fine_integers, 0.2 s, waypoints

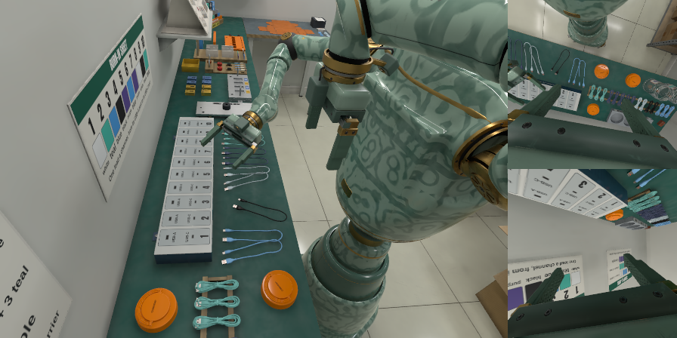R 495 -121 224, 70 64 -31, -70 70 -15, 110. L 329 118 437, 0 0 -100, 0 100 0, 110. Base. Camera 532 495 717, -17 -73 -66, -99 15 9
49505,-12079,22387,-8289,17124,3931,11000,32879,11824,43742,40,-31399,42,11000,0,0,0

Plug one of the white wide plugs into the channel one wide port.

47195,-19291,15550,-3264,20423,2423,11000,32879,11804,43761,36,-31438,35,11000,-67,-100,2
